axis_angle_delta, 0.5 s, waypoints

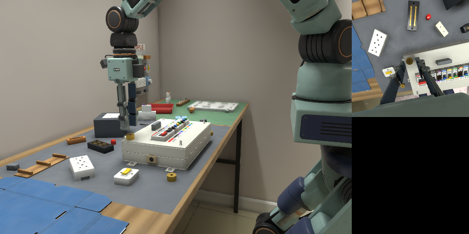R 546 150 903, 0 -1 -100, 4 -100 1, 36. Base. Camera 140 797 1093, 36 -90 -23, -93 -36 -2

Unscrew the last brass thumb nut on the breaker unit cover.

position: -0.5 0.3 -3.0; rotation: -0.03 -0.21 0.98 0.2
base: 0.0 0.0 0.0
